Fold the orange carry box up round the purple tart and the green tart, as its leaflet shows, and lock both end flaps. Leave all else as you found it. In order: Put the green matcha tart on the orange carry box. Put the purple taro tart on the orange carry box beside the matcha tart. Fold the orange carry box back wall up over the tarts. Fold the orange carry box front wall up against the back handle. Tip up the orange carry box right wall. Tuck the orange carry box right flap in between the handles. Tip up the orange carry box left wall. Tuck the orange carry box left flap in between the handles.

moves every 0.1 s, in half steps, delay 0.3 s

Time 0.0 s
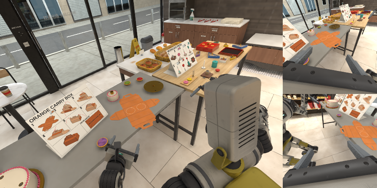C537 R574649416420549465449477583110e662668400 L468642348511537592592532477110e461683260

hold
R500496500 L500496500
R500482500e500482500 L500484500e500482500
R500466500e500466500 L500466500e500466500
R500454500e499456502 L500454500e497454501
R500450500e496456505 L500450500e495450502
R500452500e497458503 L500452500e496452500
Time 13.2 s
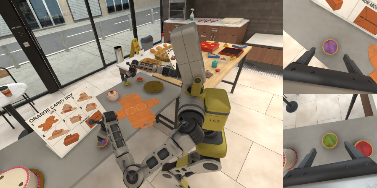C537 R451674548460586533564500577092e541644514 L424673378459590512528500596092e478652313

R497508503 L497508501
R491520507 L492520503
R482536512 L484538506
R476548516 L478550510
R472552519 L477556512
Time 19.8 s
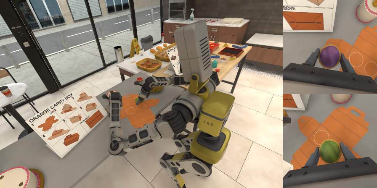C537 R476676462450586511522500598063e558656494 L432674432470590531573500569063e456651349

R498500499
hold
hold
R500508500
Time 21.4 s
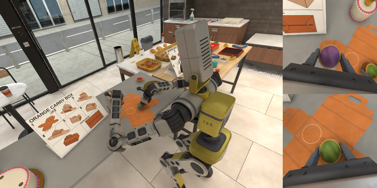C537 R478691464450586513526500597063e565662492 L433673436472590532575500566063e455651352

hold
R505492498
R511482496
R519468495
R526460496500498500505 L502500501
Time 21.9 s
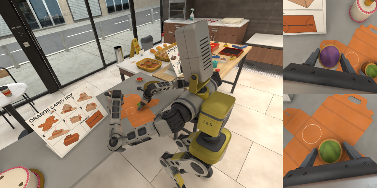C537 R478690464451586513526500597084e565662492 L433673436472590532575500566063e455651352

R528464501499484506500 L515502511500502500500
R527476507500468511508 L535504526500504500500
R527490514498458514500 L563508547500506500500
R525498517497450518507 L584512562500510500500
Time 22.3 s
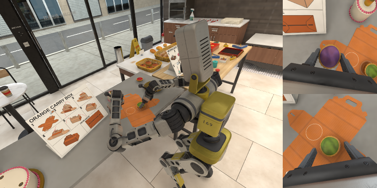C537 R482683463449585512523500597089e566661494 L434674436472590532575500566063e455651352

R527502518498448519500 L584510562500510500500
R525502517499450517504 L571508552500508500500
R522500514498458514500 L548506536
R519500512499466513500 L528504521500504500500
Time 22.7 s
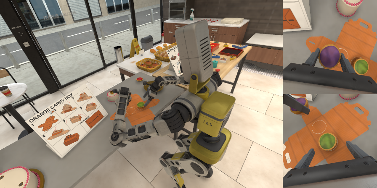C537 R488681467439579492490502599104e580661501 L448676448474591533579500561063e455654361

R511500509500476511500 L513502510
R507500505499486506500
R504500502 L500500500
hold
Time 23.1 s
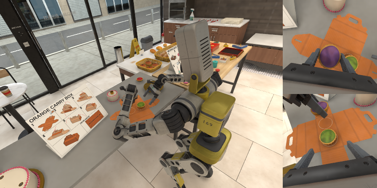C537 R493681470436572473461500592108e594660505 L457677455475590534581500559063e457655371

hold
L500508500
L500516500
L503530499
L503542499
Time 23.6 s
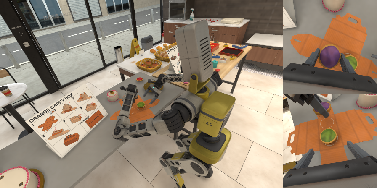C537 R493681470436571470458500591108e596660505 L457677455475590534581500559063e457656371

L502544501
L500540500
L500530500
L501522498
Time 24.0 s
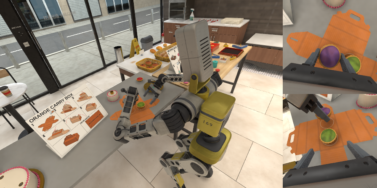C537 R493681470436571470458500591108e596660505 L458683455475590534581500559063e458658370

L500512500
L502504501500500500521
hold
hold
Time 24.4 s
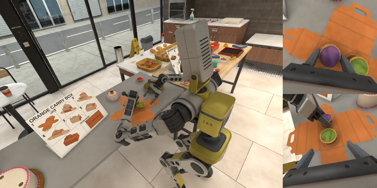C537 R493681470436571470458500591108e596660505 L458690455475590534581500559063e459661368

hold
L500498500
L502492496
L505482493
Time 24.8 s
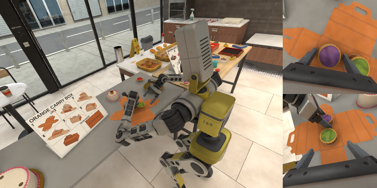C537 R493681470436571470458500591108e596660505 L458691455475590534581500559084e459661368

L507468488
L509456489500500500503
L505460513500502500500
L499472548500506500505
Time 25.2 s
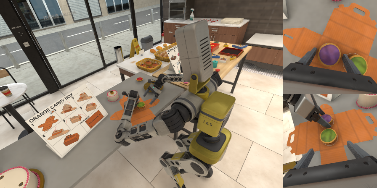C537 R493681470436571470458500591108e596660505 L459688454475590534581500559084e459660368

L491484581500508500500
L486490603500510500505
L485494611502512501500
L484494613502512501504
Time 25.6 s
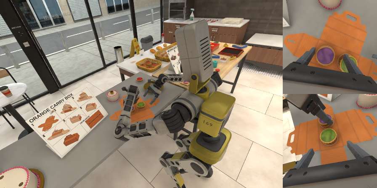C537 R493681470436571470458500591108e596660505 L459680460476590535583500556091e458657373

L483496610502510501500
L485496607502510501503
L487496590502510501500
L489496571504508502500
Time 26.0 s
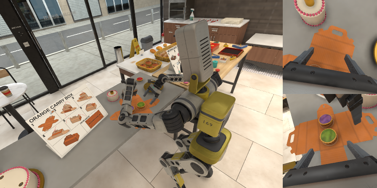C537 R493681470436571470458500591108e596660505 L455679484479591537587500549100e462652392

L491498551
L494498530501502503500
L496500514
hold
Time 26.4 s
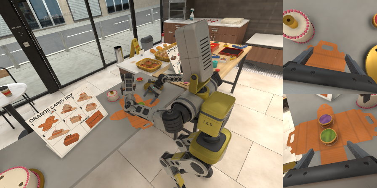C537 R493681470436571470458500591108e596660505 L452678502482590539590499544103e471644409

hold
L500500500
R500504500
R502518501
R502532501 L499500502500502500500
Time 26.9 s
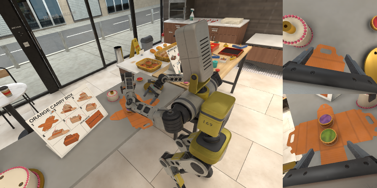C537 R493681470436571470458500591108e596660505 L451678504481590539590500543103e474641413

R502536501
R500532500
R500526500
R500520500
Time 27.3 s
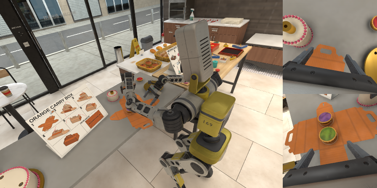C537 R494685470436571470458500591108e597661505 L451678505481590539590500543103e474641413

R500512500
R500508500
hold
hold
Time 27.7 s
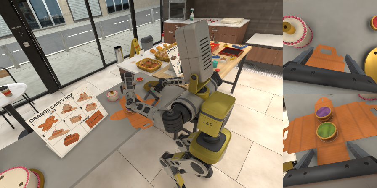C537 R494691470436571470458500591108e598663503 L451678505481590540591500542103e474641413

R500504500500500500487
hold
hold
R500504500501500498500
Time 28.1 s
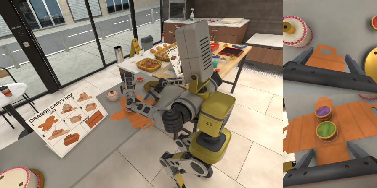C537 R494691470436570470458500591108e598664503 L451678505481590540591500542103e474641413

R502504501501500498495 L500502500
R506502496 L500514500
R512500492 L500528500
R517498486 L500534500
R521498481 L500532500
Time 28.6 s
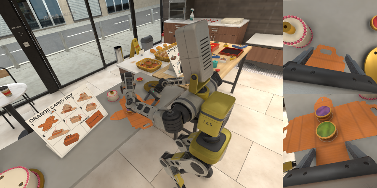C537 R494691470436570470458500591099e598664503 L451678505481590540591500542103e474641413

R521498483 L500534500
R516500489 L502532501
R507498494504500502500 L502524501
R502496496507500503500 L500514500
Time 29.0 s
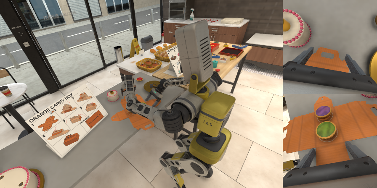C537 R497691467436571470458500591099e601664503 L451685505481590539591500542103e474644412

R501496498509500504500 L498508499
R500496500509498504500
R500496500
hold
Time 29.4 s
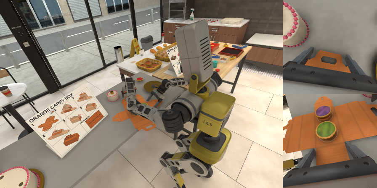C537 R499691466435571472458497591099e602664503 L451690505481590540591500542103e475646412

hold
L500500500500500500482
hold
hold
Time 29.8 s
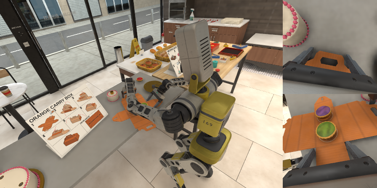C537 R499690466434571475458493590099e602664503 L451691505481590540591500542103e475647412

hold
hold
L502500501501500498497
hold
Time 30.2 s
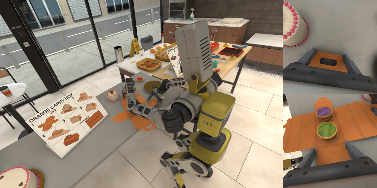C537 R499690465434571474457493590095e602664503 L451691505481590540591500542088e475647412

hold
R500500500 L500500500500500500500
R500500500498500499515
R500500500496500498500
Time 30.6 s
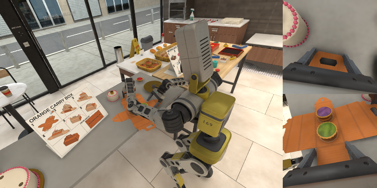C537 R499690466434571474457493590095e603664503 L451691505481590540591500542088e475647412

R498496499493500497500 L501500498
R494490498491500496500 L501500498
R487488494493500497500
R480492491
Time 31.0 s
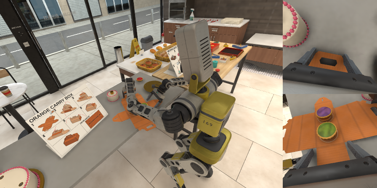C537 R499690466435571473457495590110e602664503 L451691505481590540591500542088e475647412

R474498489498500499460
R475504487500500500460
R480508491500500500474
R487512494
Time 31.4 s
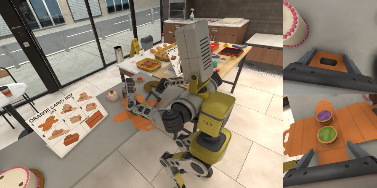C537 R496688464436571470457500590108e599663503 L451691505481590540591500542088e475647412

R493514497 L501492498
R498516499 L502476494
R500512500 L506456487
R500510500 L511438479
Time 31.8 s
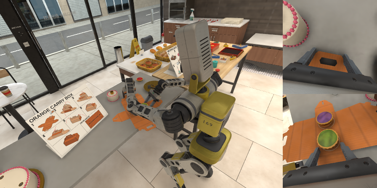C537 R492690462436571470457500590067e594665502 L451691505481590540591500542088e475647412

L515428470
L520424459
L524426449
L529434438
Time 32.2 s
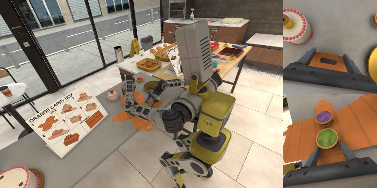C537 R492691462436570470457500590066e594666502 L453680501481590540590500543088e472645409

L533442429
L536454422
L535466419e476512455
L535482419
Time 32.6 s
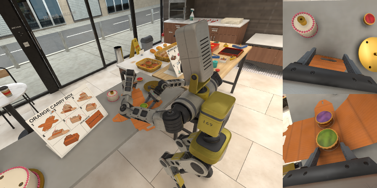C537 R492691462436570470457500590066e594666502 L458664489480589540590500543088e465642402

L532494425499500497507e476502450
L531506428e471486442
L529520432
L527534438
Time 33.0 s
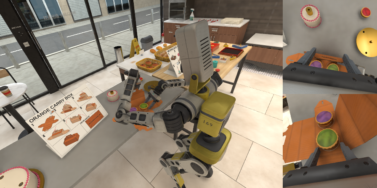C537 R492691462436570470457500590066e594666502 L467657472481589541590500543090e459644391

L523548447
L519558456
L513564469
L507564483498500499500
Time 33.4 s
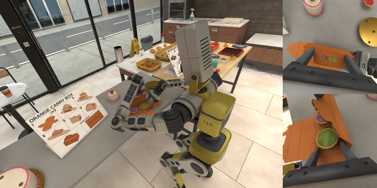C537 R492691462436570470457500590066e594666502 L473662457481589541590500543095e455644379

L503556493
L500540500
L499524502
hold
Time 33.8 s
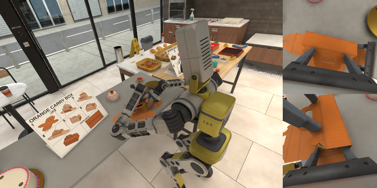C537 R492691462436570470457500590066e594666502 L476675452481590540590500543095e455651371

hold
hold
hold
hold
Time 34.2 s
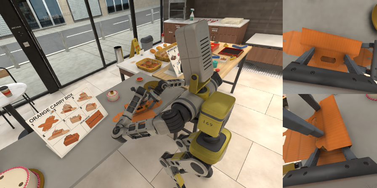C537 R492691462436570470457500590066e594666502 L476679452481590540590500543095e456654369

L497502503
hold
hold
hold
L500482500
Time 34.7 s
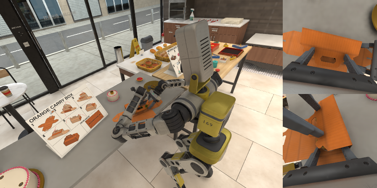C537 R492691462436570470457500590066e594666502 L476679452481590540590500543095e456654369

L499460502
L494436515
L490426524500500500515
L498428506e491456522
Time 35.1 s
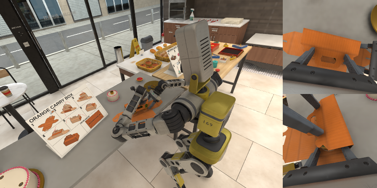C537 R492691462436570470457500590066e594666502 L476676452481590540590500543095e456653370

L507442479500506500500e485450494
L505468467507528505500e484472452
L498492469515554511500e487498414
L496504468518566514500e496518403
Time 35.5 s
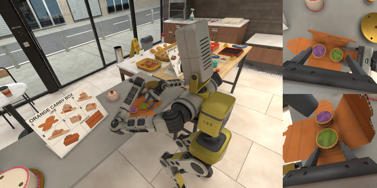C537 R492691462436570469457500590066e594666502 L475661453481590540591500542110e454645376

L497504466518566514500e503518401
L499504467518566514500
L499504467518568514500
L500504465518568514500
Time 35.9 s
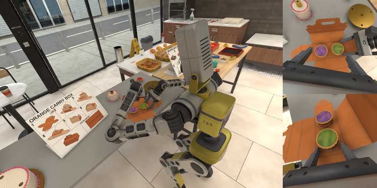C537 R492691462436570470457500590066e594666502 L476659446493584554600506504110e452643360

L499504462518566514500
L499504462518566514500
L499504462518568514500
L502508460518568514500
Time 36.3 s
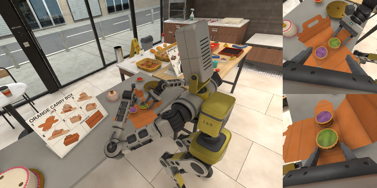C537 R492691462436570470457500590066e594666502 L476660438514576563588519457110e455644340

L506514455516564513500
L511528448514548513500
L518544443513528510500
L526558435510512507500
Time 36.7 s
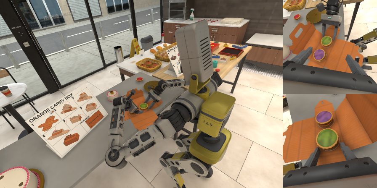C537 R492691462436570470457500590066e594666502 L476661430537571560555535424110e459642328

L531566433509504504500
L534572432509500504500
L531570437507500503500
L526558474506500502500
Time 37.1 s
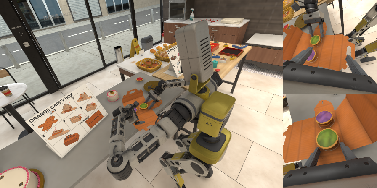C537 R492691462436570470457500590066e594666502 L481671417543568559538545419110e466633315

L519546517
L515538535
L509530534
L502510527
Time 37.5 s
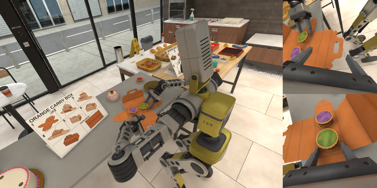C537 R492691462436570470457500590066e594666502 L488685408542566563537550422110e472618308

L496488515
L494468508
L494454508499500502500
L492438514
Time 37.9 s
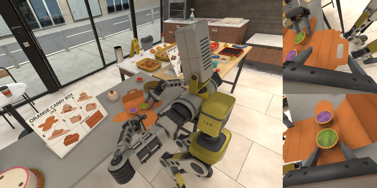C537 R492691462436570470457500590066e594666502 L490689415542566562537550422110e468631311

L488424519
L481414529
L477412538
L471416548e468554558
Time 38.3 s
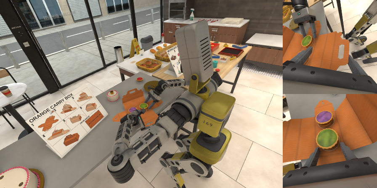C537 R492691462435570470458500591066e594666502 L488678416542567561537550421110e468629312

L467420557e461554581
L464426567e458546597
L463434576
L462450584
